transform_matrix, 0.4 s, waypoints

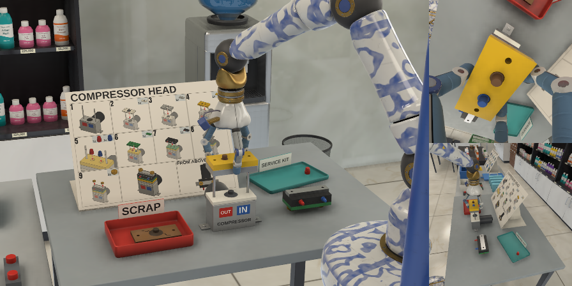R 527 138 160, 1 -1 -100, 97 -26 1, 63, tips 0 -48 147, 30 19 145, -30 19 146. Base. Camera -753 1001 797, 79 -50 -36, -54 -84 1
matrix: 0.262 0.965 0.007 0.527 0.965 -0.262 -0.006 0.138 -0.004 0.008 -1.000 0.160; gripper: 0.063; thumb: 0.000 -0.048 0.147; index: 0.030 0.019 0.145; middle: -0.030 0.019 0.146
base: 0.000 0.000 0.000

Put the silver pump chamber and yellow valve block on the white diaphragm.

matrix: 0.262 0.965 0.006 0.529 0.965 -0.262 -0.005 0.138 -0.004 0.007 -1.000 0.149; gripper: 0.048; thumb: 0.000 -0.032 0.145; index: 0.029 0.009 0.144; middle: -0.028 0.008 0.144
